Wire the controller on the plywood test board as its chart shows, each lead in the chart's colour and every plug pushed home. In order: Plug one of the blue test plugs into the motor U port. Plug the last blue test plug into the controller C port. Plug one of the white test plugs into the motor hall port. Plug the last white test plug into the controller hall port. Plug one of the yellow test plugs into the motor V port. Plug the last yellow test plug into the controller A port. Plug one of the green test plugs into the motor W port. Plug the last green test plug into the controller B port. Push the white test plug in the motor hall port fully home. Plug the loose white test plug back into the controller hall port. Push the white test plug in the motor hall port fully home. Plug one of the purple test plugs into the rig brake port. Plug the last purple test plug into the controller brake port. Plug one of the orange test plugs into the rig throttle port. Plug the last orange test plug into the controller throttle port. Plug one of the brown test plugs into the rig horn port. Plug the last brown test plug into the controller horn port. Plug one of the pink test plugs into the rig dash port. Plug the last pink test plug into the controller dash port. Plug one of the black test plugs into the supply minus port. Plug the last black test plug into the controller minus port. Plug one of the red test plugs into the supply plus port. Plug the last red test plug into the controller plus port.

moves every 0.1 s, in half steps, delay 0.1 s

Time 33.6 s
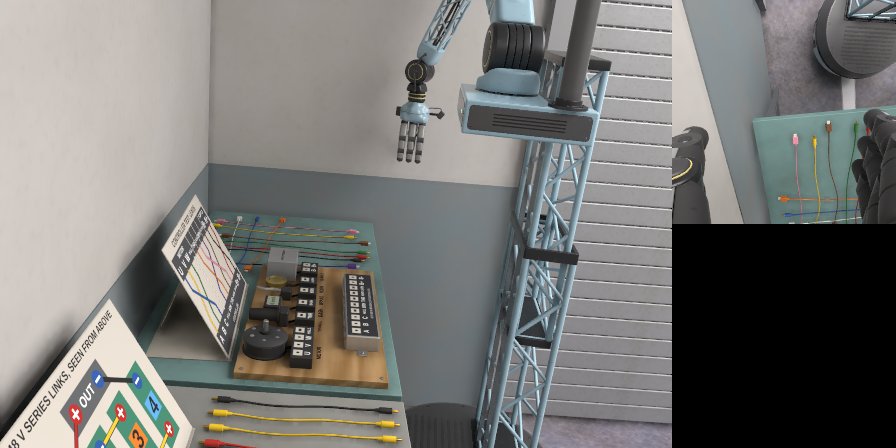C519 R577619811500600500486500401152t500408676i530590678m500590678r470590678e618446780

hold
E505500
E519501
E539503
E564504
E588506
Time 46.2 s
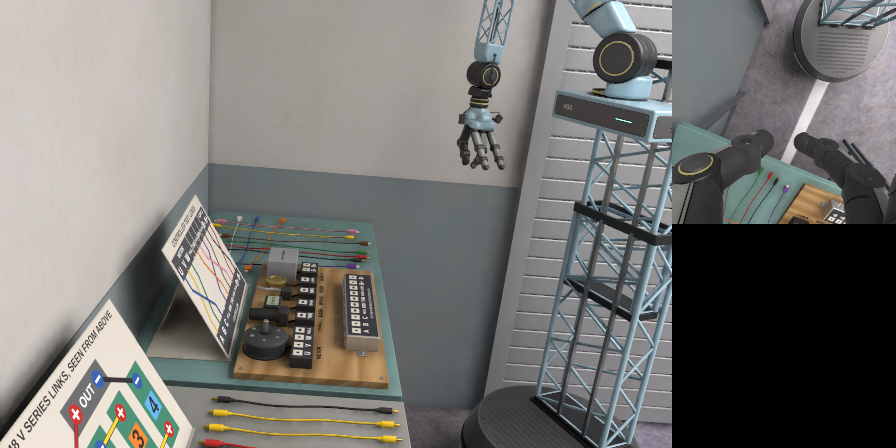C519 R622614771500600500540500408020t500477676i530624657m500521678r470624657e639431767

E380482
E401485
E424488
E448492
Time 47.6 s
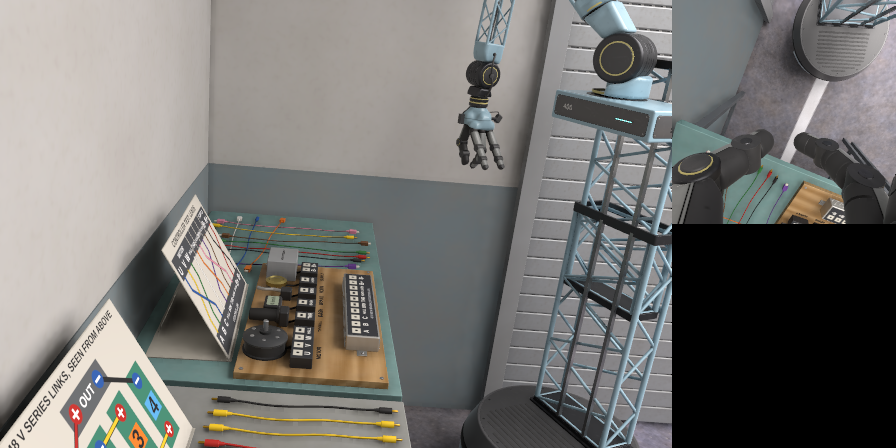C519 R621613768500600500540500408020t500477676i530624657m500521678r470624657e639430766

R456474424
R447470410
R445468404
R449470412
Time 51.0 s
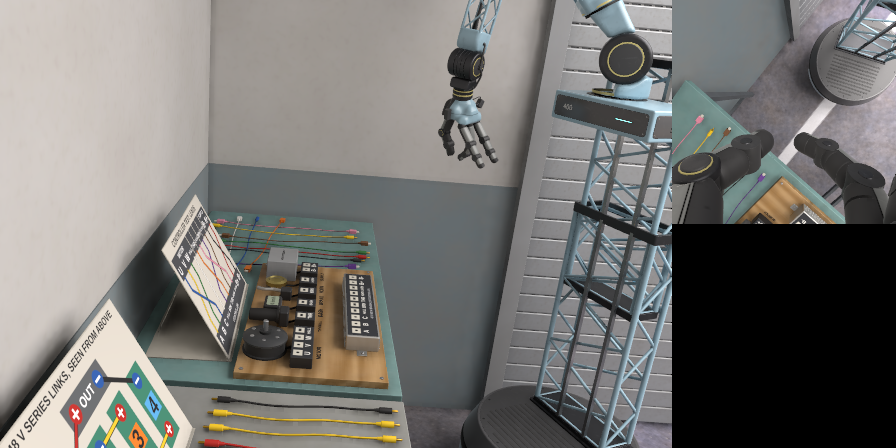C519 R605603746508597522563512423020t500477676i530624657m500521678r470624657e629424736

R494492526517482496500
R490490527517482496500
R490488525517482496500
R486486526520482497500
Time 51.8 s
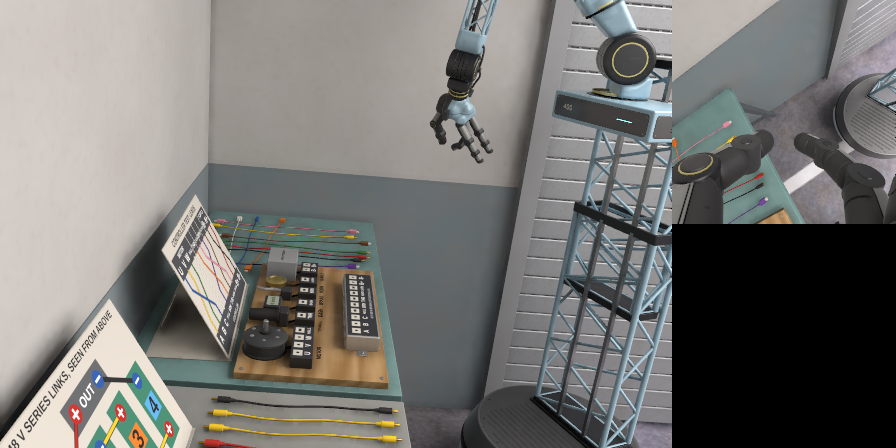C519 R600597759504588547582524448020t500477676i530624657m500521678r470624657e625424725

R467472525522478499500e491502457
R463470524525478500500e492502459
R460468522525476502500e492504459
R455464519525476502500e494504458
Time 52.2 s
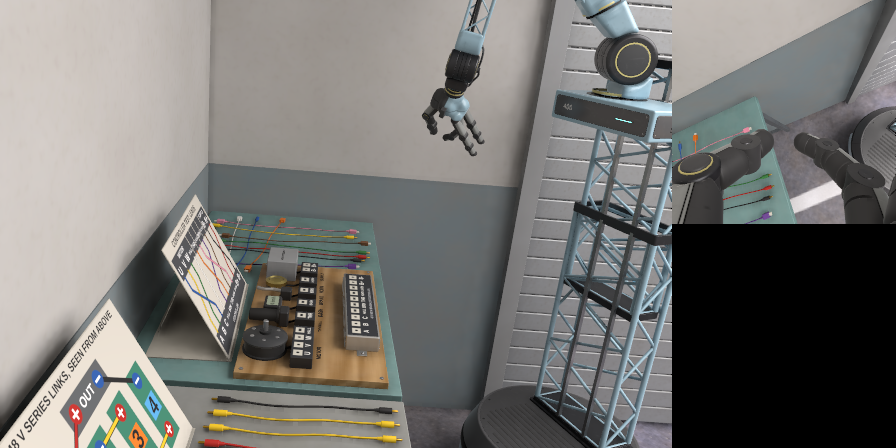C519 R593591765497579561589530466020t500477676i530624657m500521678r470624657e624424717

R450460514525476502500e494504458
R447458511526474504500e495504456
R444454508526474506500e495504456
R441452502526474506500e497504455
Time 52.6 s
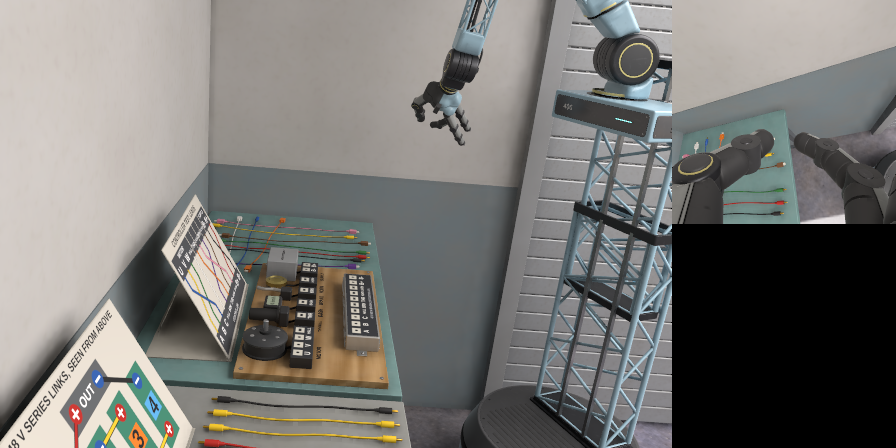C519 R582583769483567572593535489020t500477676i530624657m500521678r470624657e623425708

R437448495526472506500e499506455
R434446490527472508500e499506455
R432442484527470510500e501506452
R428440477527468510500e503506452
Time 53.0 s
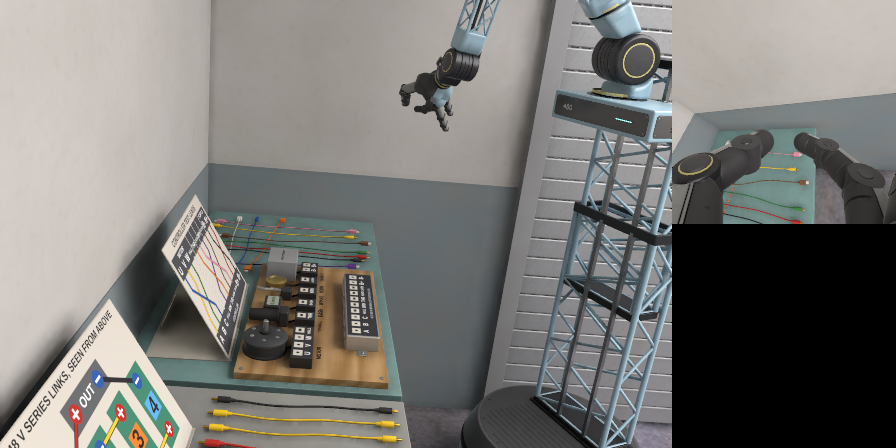C519 R568571768466552578591539514020t500477676i530624657m500521678r470624657e624425699

R426438469530466511500e503508452
R424436461530464511500e501508454
R425436455530462511500e501508454
R429438454529462509500e500508459
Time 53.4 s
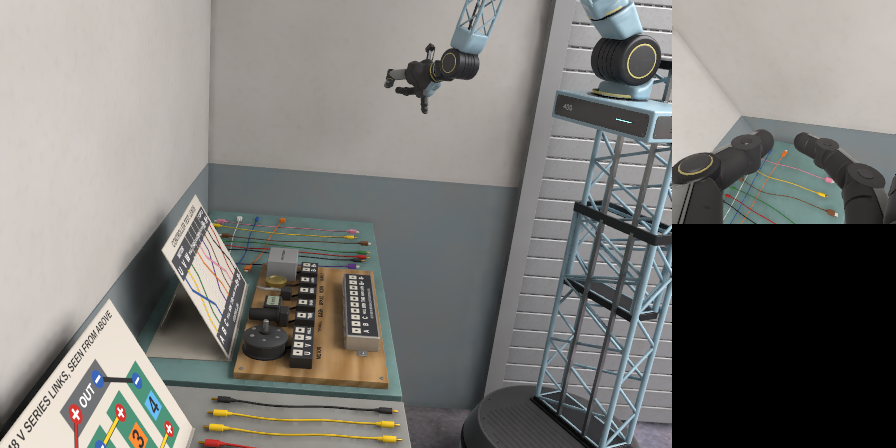C519 R554559763446536576583539540020t500477676i530624657m500521678r470624657e625425689

R437448452529462507500e498512466
R443458454528462503500e495512470
R453468458525462502500e492514475
R459478461525464500500e489516482
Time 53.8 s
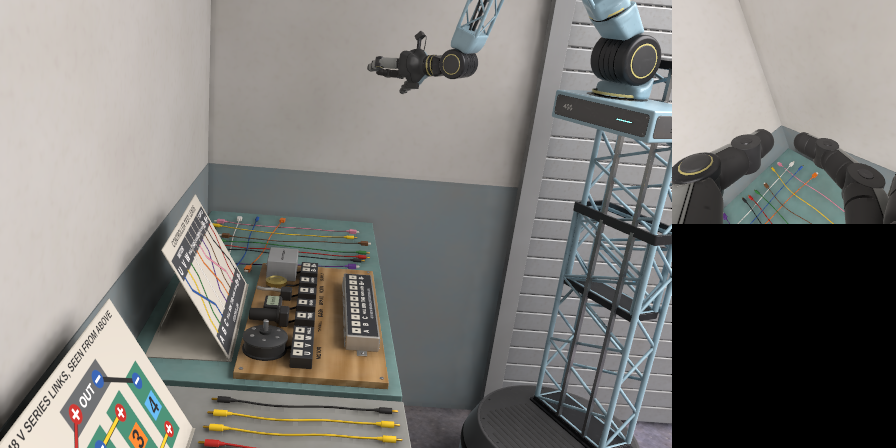C519 R537545752423517562564529571020t500477676i530624657m500521678r470624657e626427682

R468488461524464498500e486516487
R472494464524466496500e485516491
R479500464523466494500e484516494
R483506463521466495500e484516494
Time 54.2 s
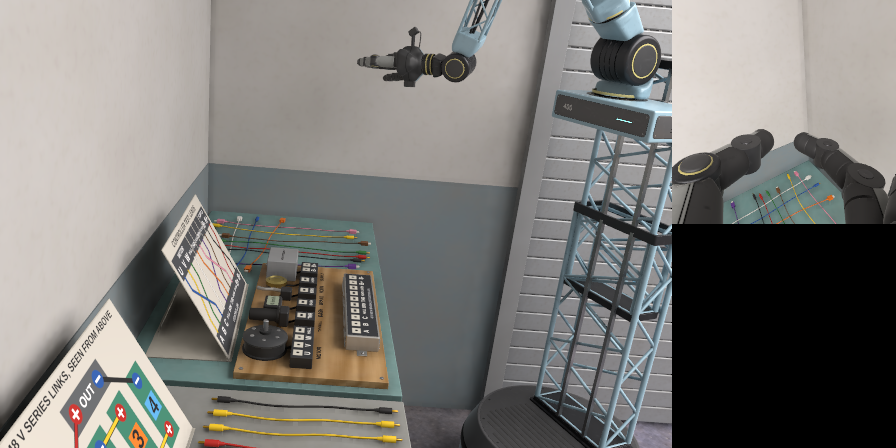C519 R529542743410509542543514589020t500477676i530624657m500521678r470624657e624430678

R488508462521466493500e484516494
R492514461518464491500e484516496
R496516460518464491500e484516496
R500520459518466491500e486516495
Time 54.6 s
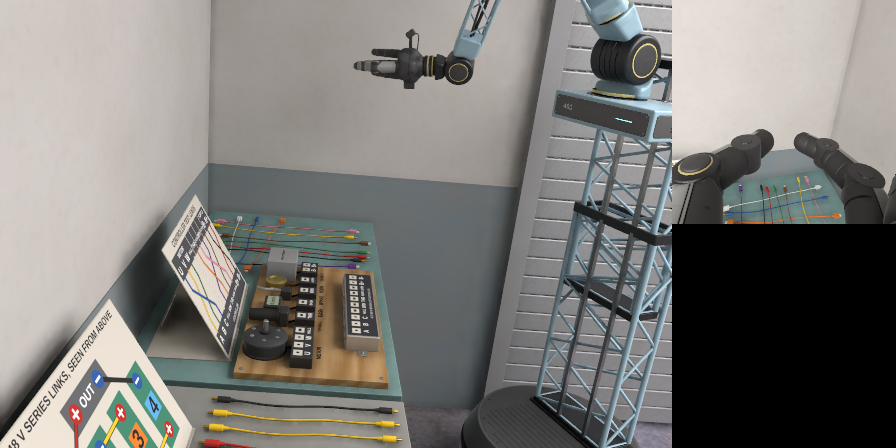C519 R526543734403510520520498598020t500477676i530624657m500521678r470624657e621433677

R503522454518466491500e486516495
R505524453518464491500e486516493
R504522452520464491500e490514492
R503522452522464490500e491514490
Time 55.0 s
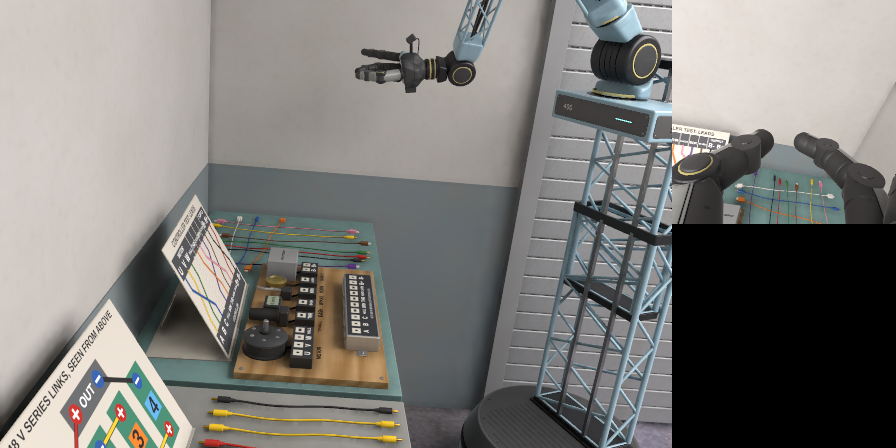C519 R526548724401515497494483598020t500477676i530624657m500521678r470624657e618436675

R502522450522462490500e491514488
R502522448524462490500
R502522448529462493500
R502520450532460494500
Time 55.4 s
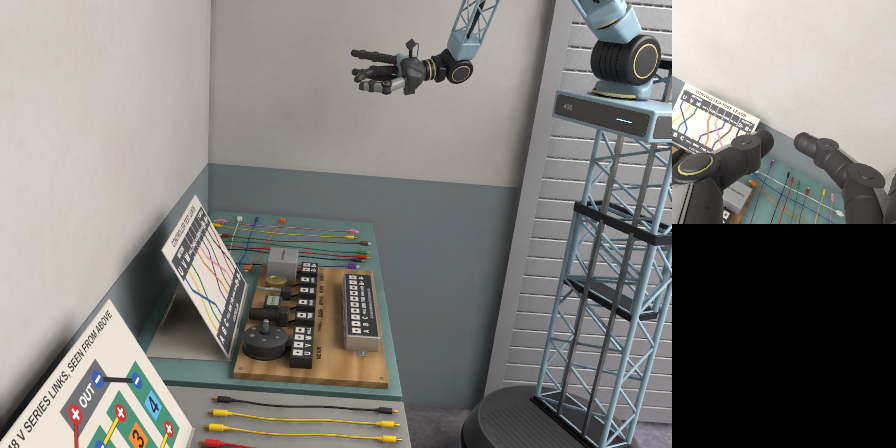C519 R526553712407524474467468589020t500477676i530624657m500521678r470624657e617439672

R500520451532460494500
R501518452534460496500
R501518454534458498500e500514473
R502518460534458498500e499516471
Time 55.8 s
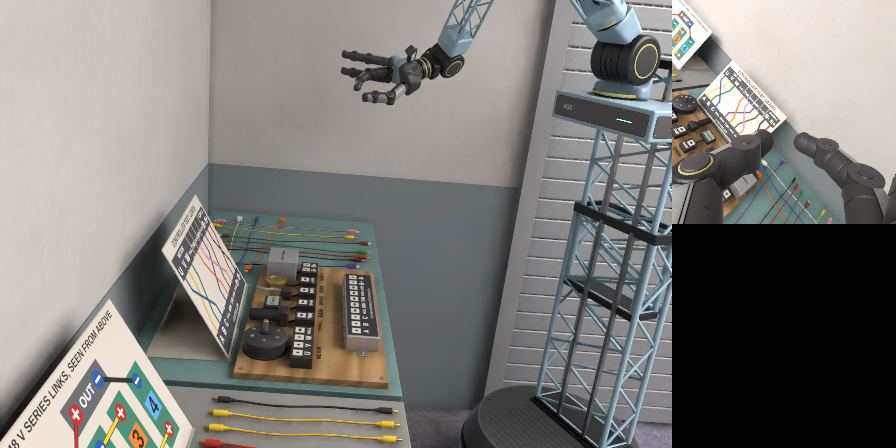C519 R527557701418536455442451565020t500477676i530624657m500521678r470624657e616441668

R505518464534460498500e502512473
R507516469535460500500e504510476
R508514475535460502500
R510514481535460502500
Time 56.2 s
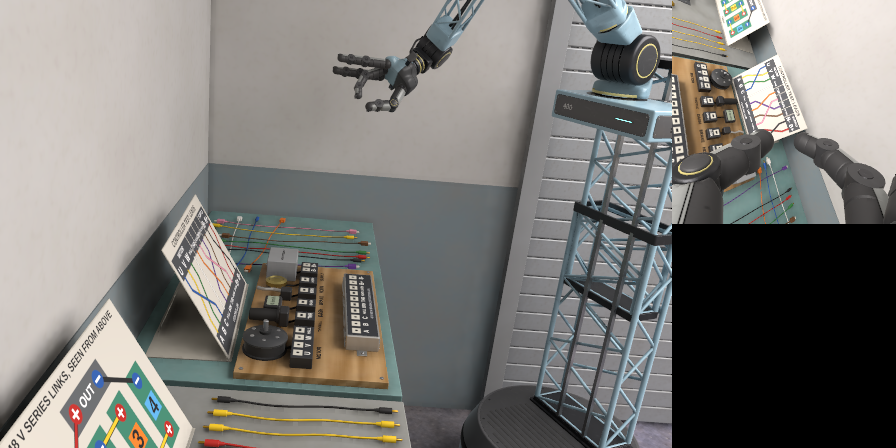C519 R528562692434550444427438530020t500477676i530624657m500521678r470624657e617444662

R510514483535460500500
R511514487533462500500
R511510493531462501500
R512508497531462501500
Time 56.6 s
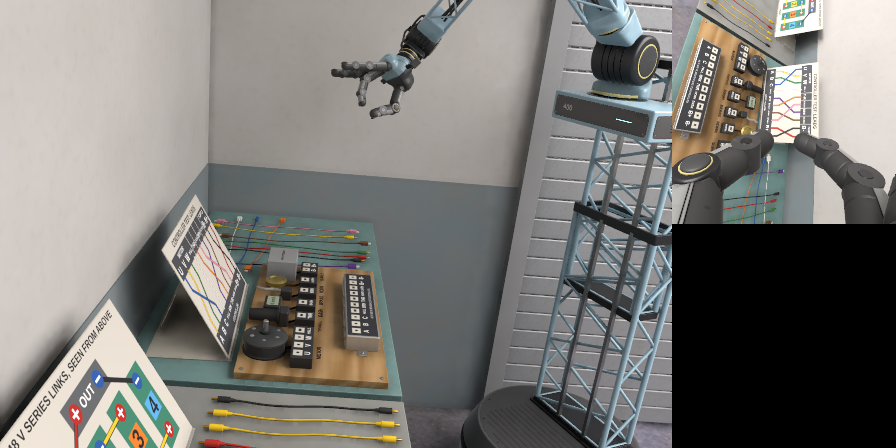C519 R531565689451565442425435491020t500477676i530624657m500521678r470624657e618447657

R511508501531464501500
R511506503531466499500
R510502508529466499500
R509500510529466499500
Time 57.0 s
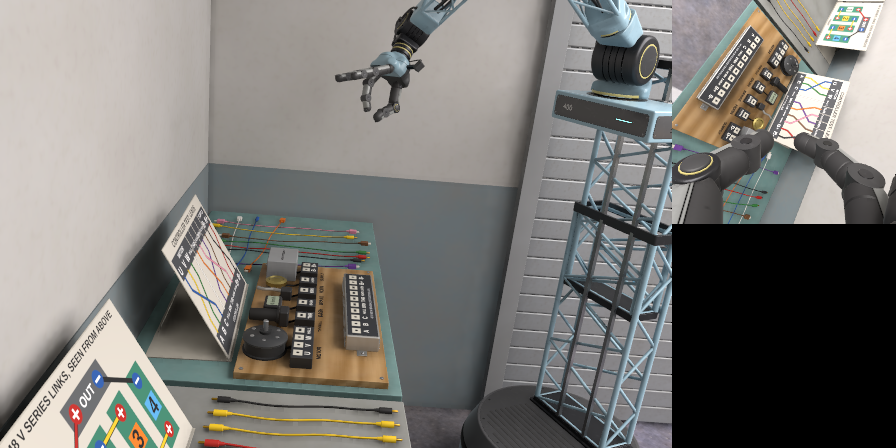C519 R534567689466578447432441456020t500477676i530624657m500521678r470624657e619449652

R509500512527466500500e506504484
R508498515527468500500e507504486
R508496517524470498500e506506484
R506494515524472498500e506508482
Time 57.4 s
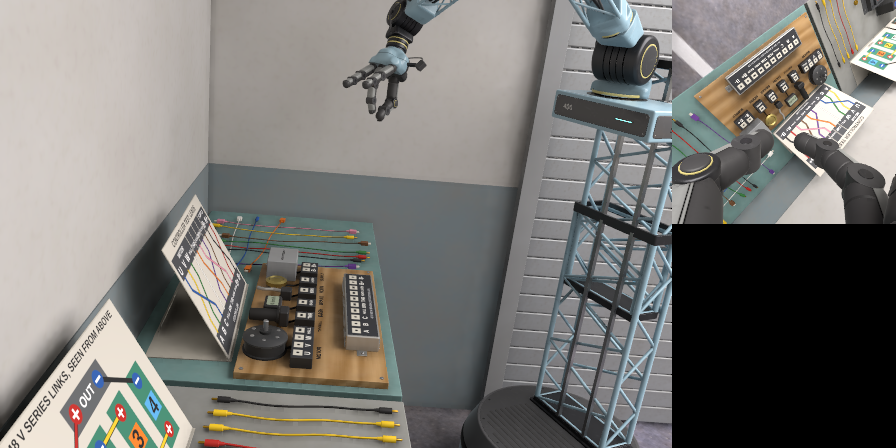C519 R536567692479588457447452430020t500477676i530624657m500521678r470624657e620450648

R504492517522472499500
R502492518522474499500
R502490518522476497500
R502488516520476497500
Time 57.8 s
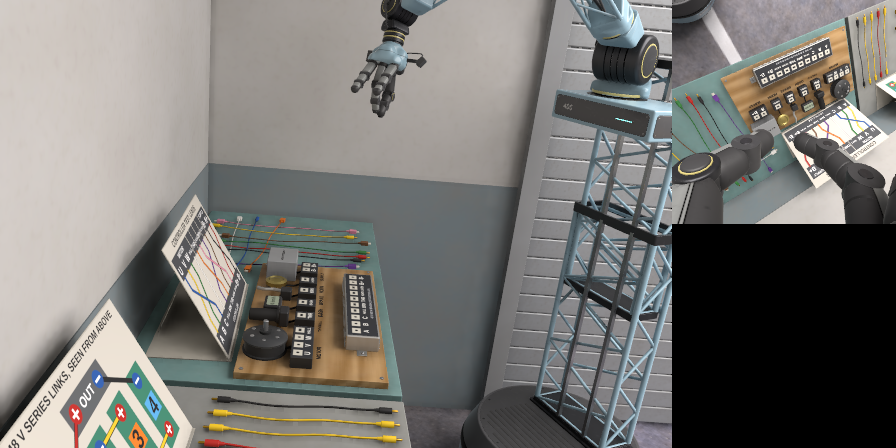C519 R537566696488594469463466413020t500477676i530624657m500521678r470624657e622452645

R500488516518478498500
R500488516518480498500
R500488516516480498500
R499486515516482498500
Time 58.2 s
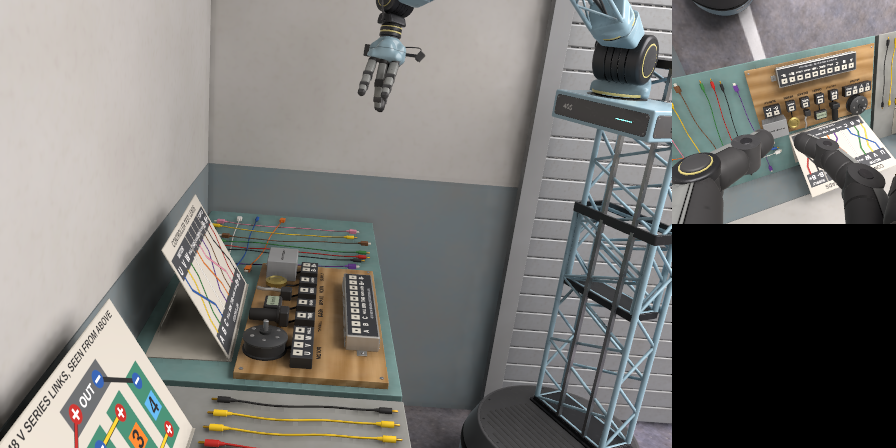C519 R538564700493598479476478405020t500477676i530624657m500521678r470624657e623453641

R499486515514484499500
R499488513514486497500e507500494
R499488511512488497500e505500495
R499488511510488498500
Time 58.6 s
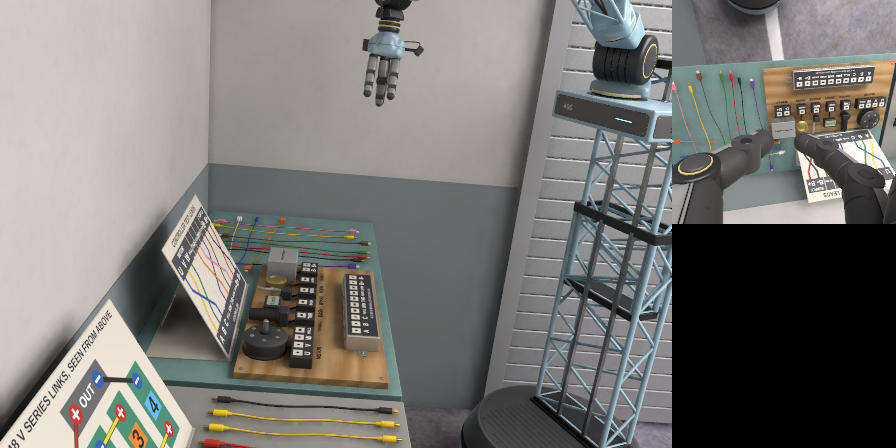C519 R538560704497599490490490401020t500477676i530624657m500521678r470624657e624454640

R500490508510490498500
R500492508508492498500
R500494506506492499500
R500494506506494499500
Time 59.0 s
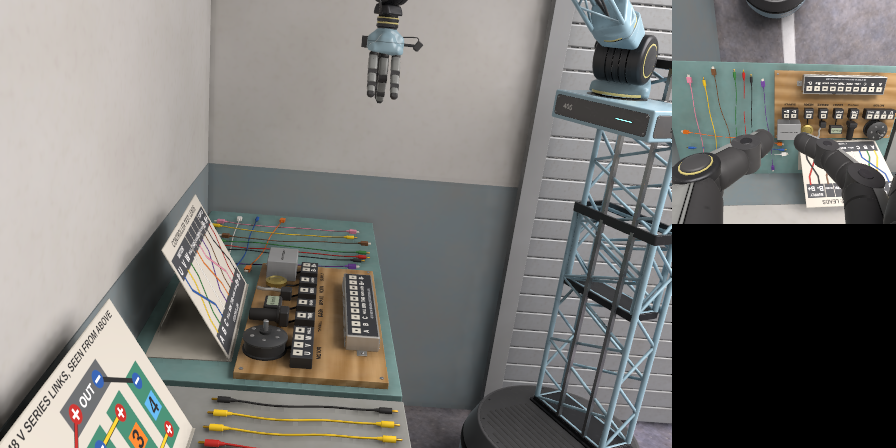C519 R538558706499600497498497400020t500477676i530624657m500521678r470624657e624455638

R499496504504496499500
R499496502502498500500
hold
hold
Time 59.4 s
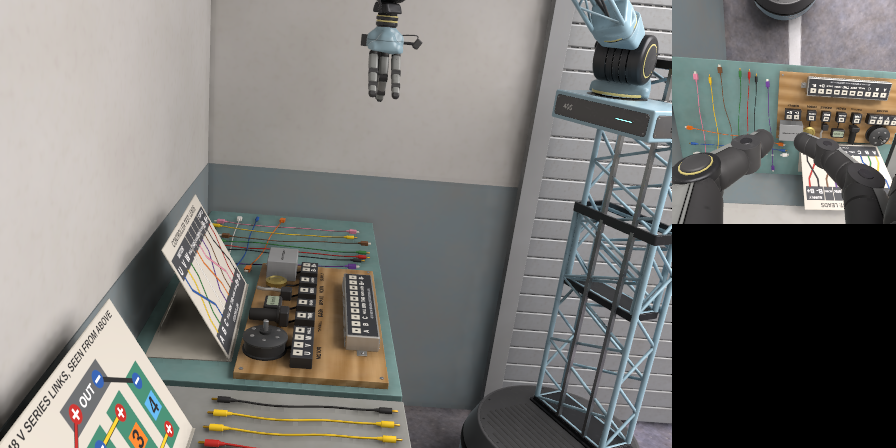C519 R537557707500600500502500400020t500477676i530624657m500521678r470624657e625455638

hold
hold
R500502500
R500508500e502506500
R500516500e502514500
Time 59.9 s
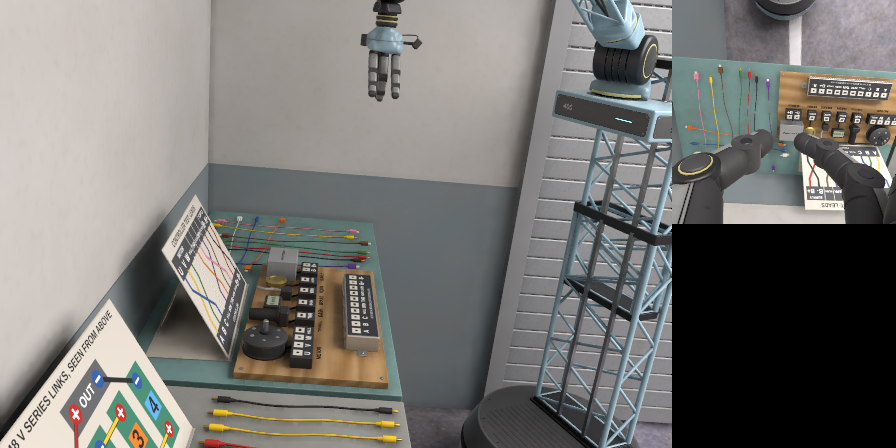C519 R537557707500600500502500400020t500477676i530624657m500521678r470624657e625455638

R500526500e502524500
R500534500e502532500
R500542500e502540500
R500548500e500546498
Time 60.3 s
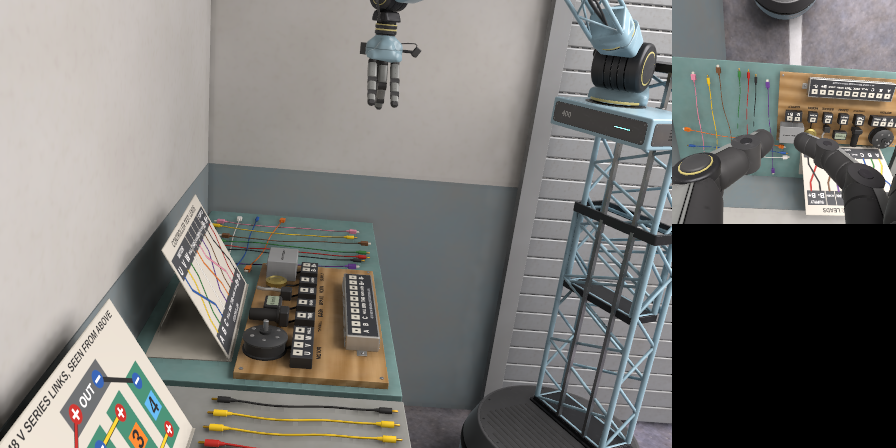C519 R537564707500600500501500400020t500477676i530624657m500521678r470624657e625460638

R500550502e500546498
R500548502e500544498
R500540500e502540500
R500540500e502540500
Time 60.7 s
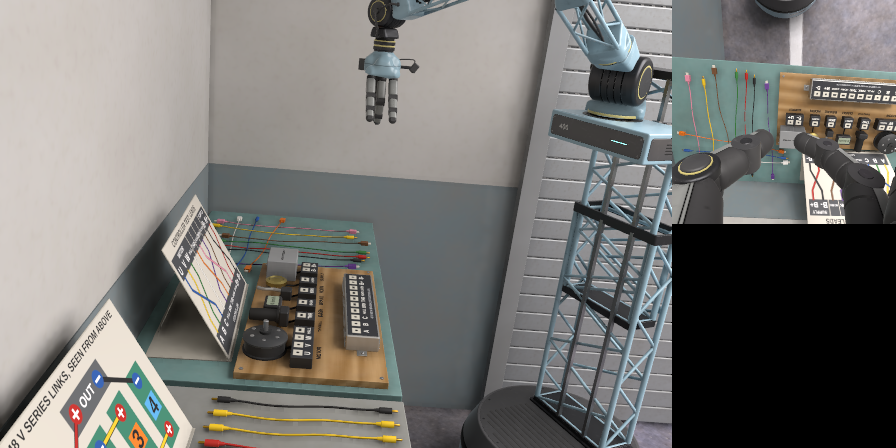C519 R537574707500600500501500400020t500477676i530624657m500521678r470624657e624470638

R500540500e502540500
R500542500e502542500
R500542500e502542500
R502544500e501544498
